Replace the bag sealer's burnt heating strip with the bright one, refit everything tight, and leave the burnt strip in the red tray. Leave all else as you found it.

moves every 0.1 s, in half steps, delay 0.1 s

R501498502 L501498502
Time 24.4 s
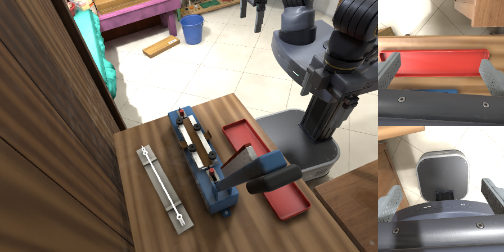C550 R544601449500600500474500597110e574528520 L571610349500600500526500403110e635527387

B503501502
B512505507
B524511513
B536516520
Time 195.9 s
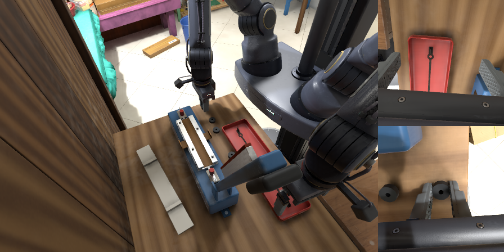C550 R499663411500600500464500593023e503539453 L552636301500600500406500465110e604530337

R501436502500488500500
R501436502500460500500
R500438500500432500500
R496438495500410500500
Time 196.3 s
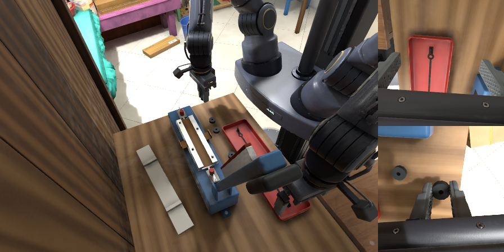C550 R499649411500600500445500584023e508534462 L552636301500600500406500465110e604530337

R491444487500396500500
R485454474500388500500
R477466462500386500500
R471480451500384500500e454532487
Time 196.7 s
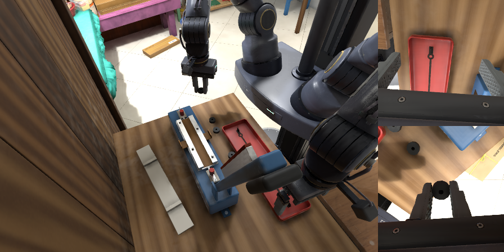C550 R497639407500600500405500532023e509534469 L552636301500600500406500465110e604530337

R469492450500386500500e446540478
R469498450498388501500e448542474
R471498449498390501500
R471500449498388501500
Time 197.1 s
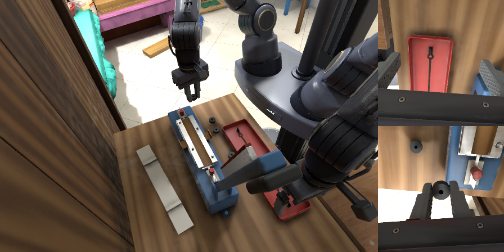C550 R489636395500600500420500440023e499541465 L552636301500600500406500465110e604530337

R469500450498388501500
R468498448498386501500
R468500448500388500500
R472504453500402500500
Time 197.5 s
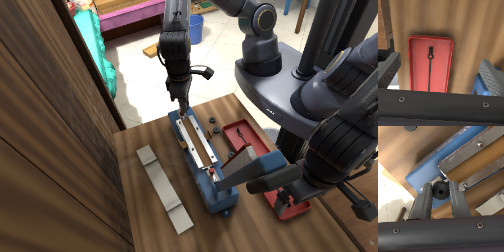C550 R482636383500600500492500400023e489551458 L552636301500600500406500465110e604530337

R477510459498418501500e472548468
R486516475498450501500
R495520491500478500500
R500512500
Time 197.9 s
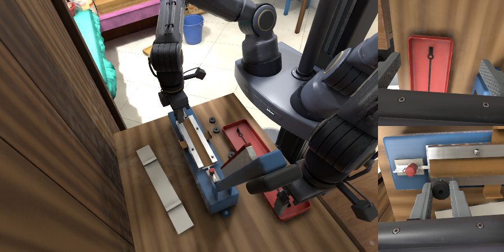C550 R478639376500600500541500409023e483561452 L552636301500600500406500465110e604530337

R501504502498498501500
hold
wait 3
R501498504
hold
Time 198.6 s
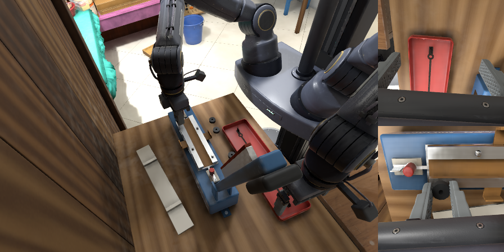C550 R478641375500600500543500410023e483562451 L552636301500600500406500465110e604530337

hold
R500498503
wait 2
R501502502
R501504502
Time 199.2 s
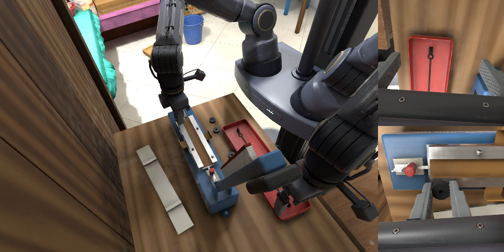C550 R477640376500600500543500410023e483562452 L552636301500600500406500465110e604530337

R501506502
R501506502
R503508503
R501508502500508500500
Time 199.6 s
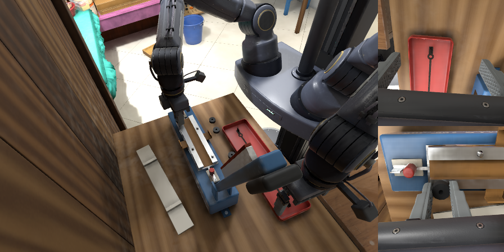C550 R477642376500600500543500410023e483562451 L552636301500600500406500465110e604530337

R501504502500546500500
R500502503500588500500
R500502503500606500500
R500502503500610500500e515482490
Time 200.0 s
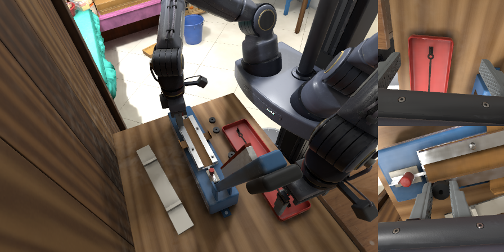C550 R478643376500600500510500401023e484560450 L552636301500600500406500465110e604530337

R500502503500612500500
R500502503500612500500
R500502503500610500500
R500502503500612500500
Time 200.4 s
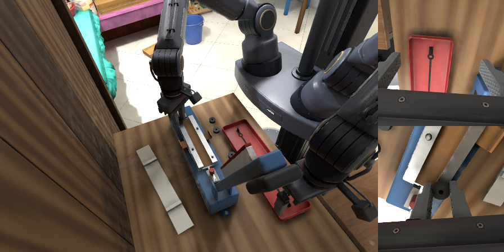C550 R478643376500600500434500425023e488555448 L552636301500600500406500465110e604530337

R501502504500610500500e516484488
R501502504501614502500
R501502504501614502500
R501502504501612502500
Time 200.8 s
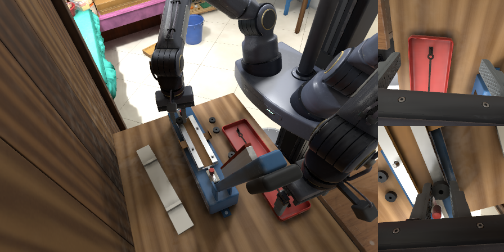C550 R477643376500600500400500499023e492551445 L552636301500600500406500465110e604530337

R501502504501612502500
R501502504500610500500
R503502503500612500500e520488483
R503502503502612499500
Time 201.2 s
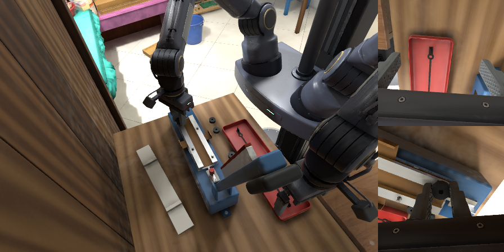C550 R477643376500600500432500573023e498547442 L552636301500600500406500465110e604530337

R503502503502612499500
R503502503501612502500
R503502503500614500500
R503502503500612500500
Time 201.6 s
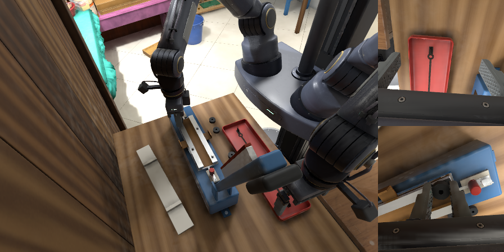C550 R477643376500600500508500600023e503544438 L552636301500600500406500465110e604530337

R503502503502610499500e521494479
R503502503502612499500
R503502503500612500500
R503502503500604500500
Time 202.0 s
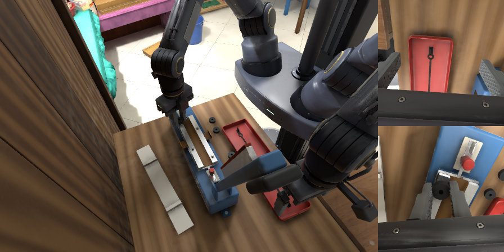C550 R477643376500600500579500561023e509541434 L552636301500600500406500465110e604530337

R501502502500564500500
hold
hold
hold
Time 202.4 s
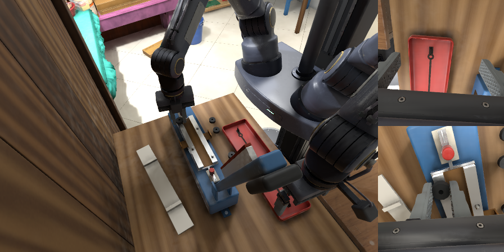C550 R477643376500600499599500515023e513540431 L552636301500600500406500465110e604530337

R500498503500500500500
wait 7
R501500502500504500510
R501502502500500500500
R501502502502458499500
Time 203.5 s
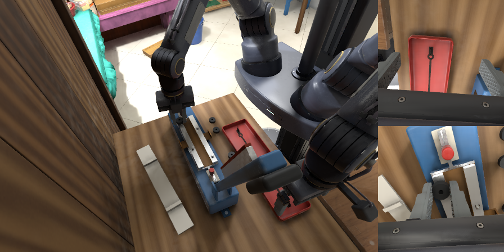C550 R477643376500600500599500514023e513540431 L552636301500600500406500465110e604530337

R501502502502414499500
R501500502499394498500
R503498503499390498500
R501498504500388500500
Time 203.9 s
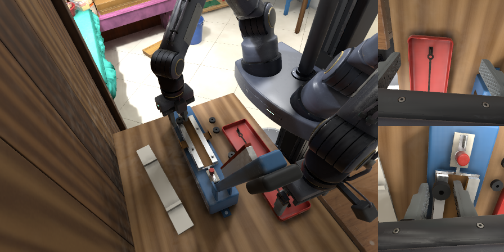C550 R477643376500600500585500553033e509541433 L552636301500600500406500465110e604530337

R500498503500390500500
R501498502500390500500e469516522
R501500502499388498500
R500500503499388498500
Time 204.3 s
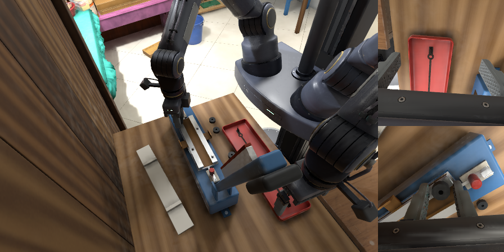C550 R478643376500600501508499600033e503544438 L552636301500600500406500465110e604530337

R501498502500390500500
R503498503500390500500
R503500503500388500500
R501500502500390500500
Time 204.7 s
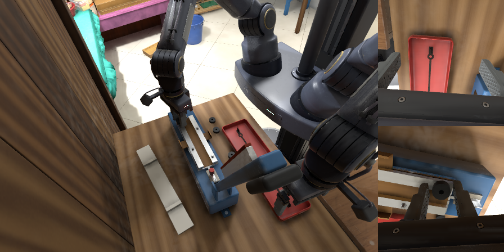C550 R478643376500600501431500572033e498547442 L552636301500600500406500465110e604530337

R501498502500390500500
R500498503499390498500e473522518
R500498503499388498500
R500500503500392500500
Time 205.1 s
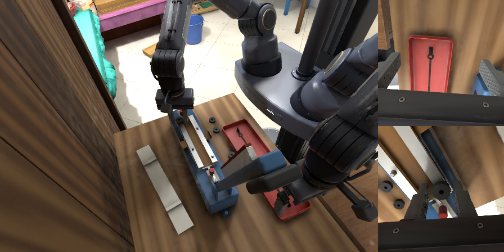C550 R478643376500600500400500508033e493551445 L552636301500600500406500465110e604530337

R501498502498390501500
R501498502500388500500
R501498502500388500500e477528513
R501500502500388500500
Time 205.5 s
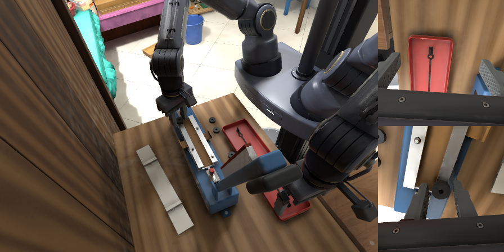C550 R477643376500600500434500425033e489555448 L552636301500600500406500465110e604530337

R500500503500392500500
R501498502500390500500
R501498502500394500479
R501498502499432498500
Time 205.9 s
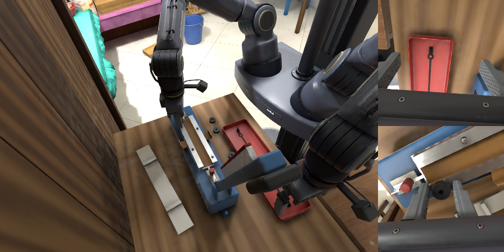C550 R477643376500600500502500400033e484560450 L552636301500600500406500465110e604530337

R501500502499478498500
R501498502498538501500e502496499
R503500503500586500500
R503500503500608500500
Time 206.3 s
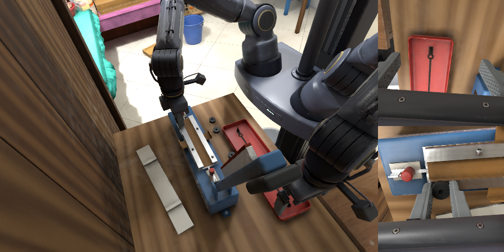C550 R477643376500600500530500405023e483562451 L552636301500600500406500465110e604530337

R503500503500612500500
R503500503500612500500
R501500502500610500500e516484488
R501500502500610500500
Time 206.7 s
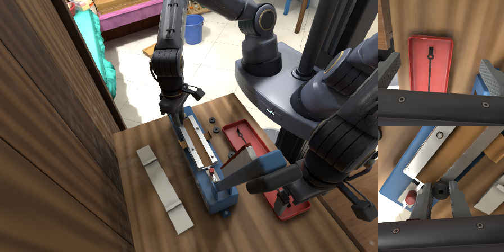C550 R477643376500600500460500409023e487556449 L552636301500600500406500465110e604530337

R501500502500610500500
R501500502500610500500
R501500502500612500500
R501500502502610499500
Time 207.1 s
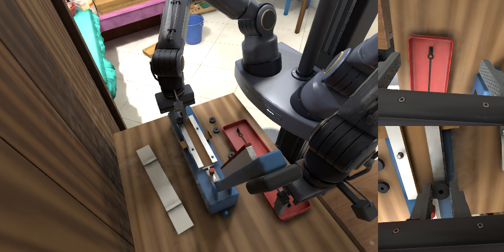C550 R477643376500600500402500479023e492552446 L552636301500600500406500465110e604530337

R501500502502612499500e517486485
R501500502500612500500
R501500502500612500500
R501500502500612500500
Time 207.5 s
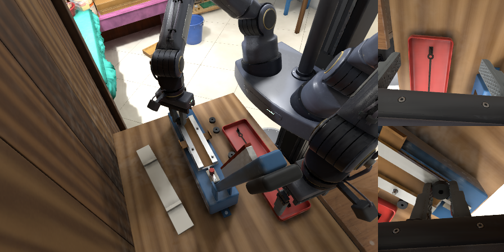C550 R477643376500600500418500558022e496548443 L552636301500600500406500465110e604530337

R501500502500612500500
R501500502500608500500
R501500502500612500500e520490483
R501500502501610502500
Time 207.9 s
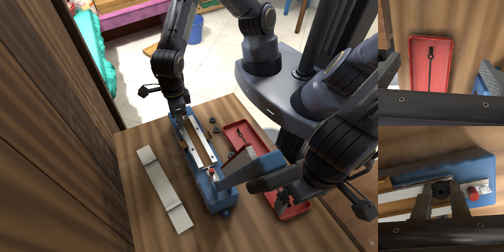C550 R478643376500600500488500599022e502544439 L552636301500600500406500465110e604530337

R501500502501612502500
R501500502500612500500
R501500502500610500500
R501500504500610500500
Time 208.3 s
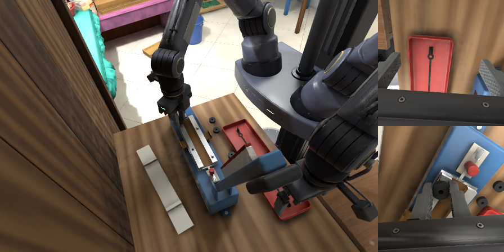C550 R477643376500600500566500576022e507542435 L552636301500600500406500465110e604530337

R501500502500602500511
R501500502500568500500
R501500502500524500500
R501500504503462500500e482506510
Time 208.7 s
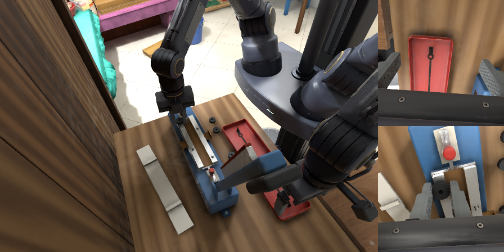C550 R478643375500600499599500515031e513540430 L552636301500600500406500465110e604530337

R501498504500414500500
R498498504500394500500
R500498503500388500500
R501498502500388500500
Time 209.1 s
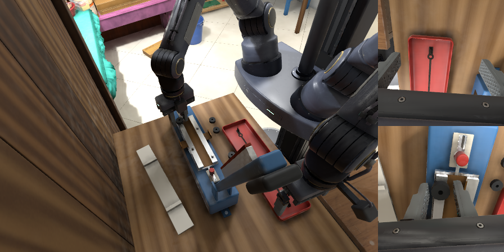C550 R478643376500600500579500561033e508541434 L552636301500600500406500465110e604530337

R501498502499390498500
R500498503499390498500
R500500503500390500500
R501500502500390500500
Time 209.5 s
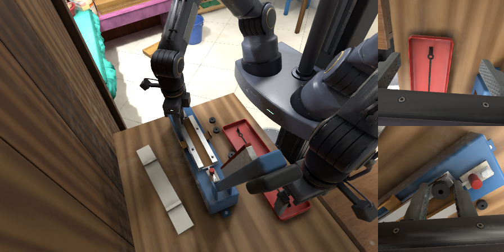C550 R478643376500600500507500600033e503544438 L552636301500600500406500465110e604530337

R501500502500390500500e472520519
R500498503500390500500
R501498504500390500500
R501498502499388498500
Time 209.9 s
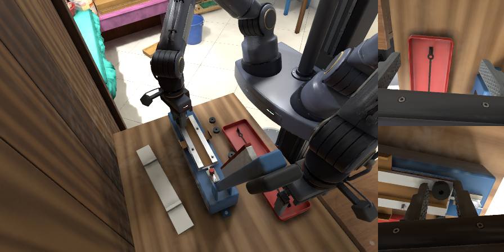C550 R477643376500600500439500580033e497547442 L552636301500600500406500465110e604531337

R501500502500390500500
R501500502500392500500
R501498502500388500500
R500498503500390500500e474524515
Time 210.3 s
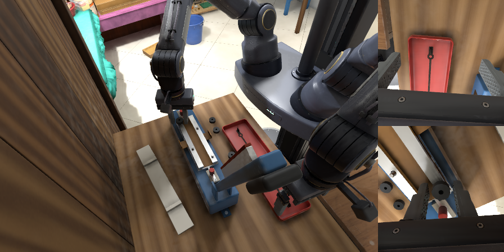C550 R478643376500600500400500498033e493551445 L552636301500600500406500465110e604530337

R501500502500388500500
R501500502499390498500
R503500503499390498500
R500498503500390500500
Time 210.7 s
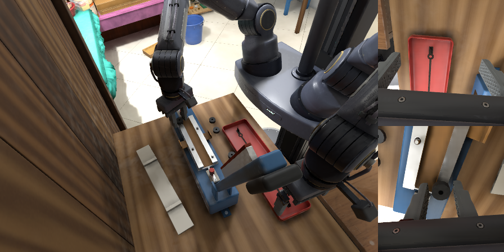C550 R477643376500600500435500424033e488556448 L552636301500600500406500465110e604530337

R501498502500390500500e480526510
R501498502500388500500
R500500503498394501479
R501500502498430501500
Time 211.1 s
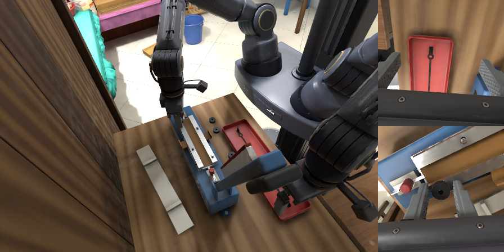C550 R477643376500600500501500400033e484561450 L552636301500600500406500465110e604530337

R501498502500472500500
R501498502500492500500
hold
hold
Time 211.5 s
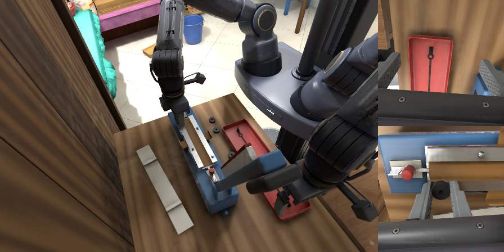C550 R477643376500600500543500410024e483562451 L552636301500600500406500465110e604530337

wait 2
R503500503500546500500
R503500503500592500500e510486494
R503500503500610500500
R501500502500610500500
